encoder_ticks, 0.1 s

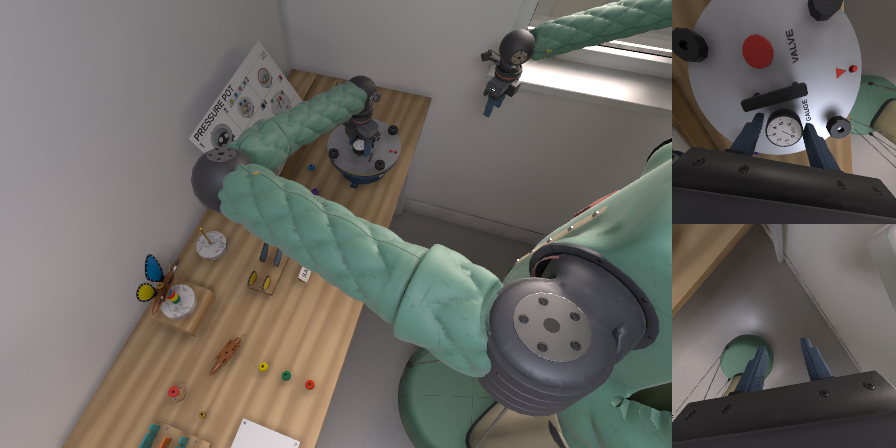R joints 91 76 -115 121 -103 69 40, 587 -445 177, 0 1 -100, 13 -99 -1, 45. L joints 83 20 -106 92 82 -72 -12, 756 -54 135, -1 0 -100, -100 -7 1, 55. Torso joints 838. Base. Camera 126 475 1073, 42 -28 -86, -61 -79 -4
3081,2912,743,3424,876,2834,2503,45,2990,2277,839,3099,2981,1234,1917,55,838,0,0,2048

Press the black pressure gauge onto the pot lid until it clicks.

3081,2912,743,3424,876,2834,2503,45,2991,2277,839,3099,2982,1233,1917,57,838,0,0,2048
